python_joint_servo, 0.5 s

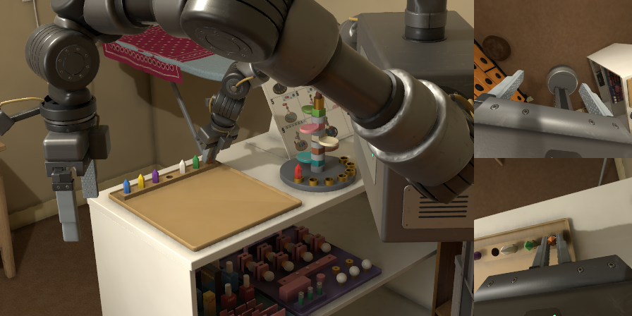R joints 54 73 -89 58 -33 -9 -54, 454 -793 819, 31 -35 -88, -76 -66 -1, 14. L joints 136 26 -129 91 -75 40 146, 547 286 1221, 0 0 -100, 0 -100 0, 110. Torso joints 793. Camera 310 1188 1688, 3 -91 -40, -100 -2 -3
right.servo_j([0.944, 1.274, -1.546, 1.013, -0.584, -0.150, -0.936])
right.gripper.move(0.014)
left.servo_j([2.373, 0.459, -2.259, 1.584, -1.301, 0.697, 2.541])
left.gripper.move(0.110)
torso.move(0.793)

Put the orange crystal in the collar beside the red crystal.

right.servo_j([0.982, 1.346, -1.525, 1.131, -0.643, -0.199, -0.922])
right.gripper.move(0.000)
left.servo_j([2.374, 0.460, -2.258, 1.587, -1.301, 0.697, 2.542])
